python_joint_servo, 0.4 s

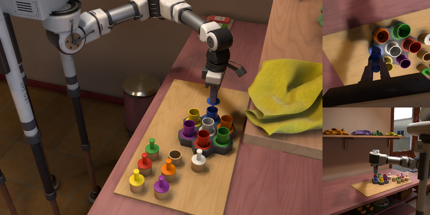R joints -57 95 88 100 85 90 136, 752 58 140, 1 0 -100, 1 -100 0, 17. Torso joints 663. Base. Camera 895 -938 888, -25 74 -62, 95 32 0
arm.servo_j([-0.993, 1.660, 1.544, 1.750, 1.481, 1.575, 2.376])
arm.gripper.move(0.017)
torso.move(0.663)
base.move(0.000, 0.000, 0.000)

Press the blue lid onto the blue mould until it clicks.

arm.servo_j([-0.994, 1.641, 1.568, 1.757, 1.505, 1.555, 2.373])
arm.gripper.move(0.014)
